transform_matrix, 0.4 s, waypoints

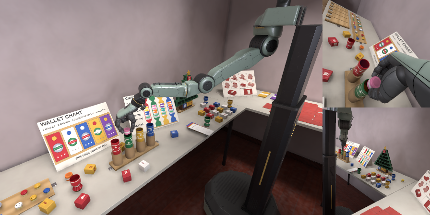R 500 712 202, 0 0 -100, 66 75 0, 31, tips 19 29 149, 30 78 149, 9 78 149, -13 51 67. Base. Camera -250 1145 727, 66 -63 -42, -70 -72 -2
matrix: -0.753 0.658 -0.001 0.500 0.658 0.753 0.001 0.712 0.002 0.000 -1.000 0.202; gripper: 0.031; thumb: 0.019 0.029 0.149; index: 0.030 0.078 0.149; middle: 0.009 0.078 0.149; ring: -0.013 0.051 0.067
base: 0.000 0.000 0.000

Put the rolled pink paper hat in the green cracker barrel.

matrix: -0.760 0.650 -0.002 0.497 0.650 0.760 0.000 0.713 0.001 -0.001 -1.000 0.195; gripper: 0.015; thumb: 0.020 0.036 0.148; index: 0.030 0.073 0.148; middle: 0.009 0.076 0.148
